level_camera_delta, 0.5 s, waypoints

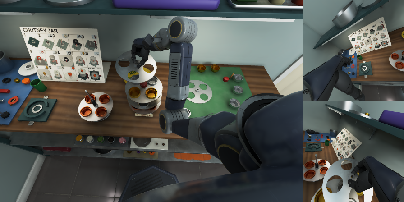R -62 390 444, -34 94 -8, -64 -17 75, 7, tips 15 30 124, 16 60 125, 7 45 63, -10 42 56, -22 42 51. L -511 262 207, 0 100 0, 38 0 -92, 96, tips 15 12 123, 21 -106 124, 4 -106 125, -13 -107 122, -28 -104 102. Base. Head -22 57. Camera 656, 0 84 54, 100 0 0

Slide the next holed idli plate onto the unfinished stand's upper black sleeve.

R322435466501484501493t502517495i503485494m500500500r500500500l500500500 L500500500 B500500500
